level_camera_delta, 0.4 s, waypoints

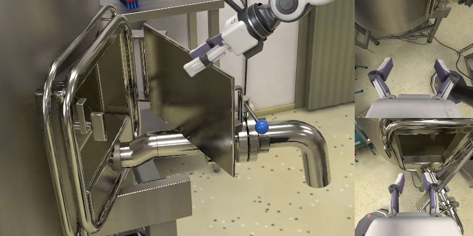R 10 476 1009, -79 58 19, 21 -3 98, 46. L -260 495 325, -21 64 74, 97 5 22, 96. Camera 1687, -3 51 86, 100 5 0

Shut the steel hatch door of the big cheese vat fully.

R575494556494490475500 L500500500500500500500
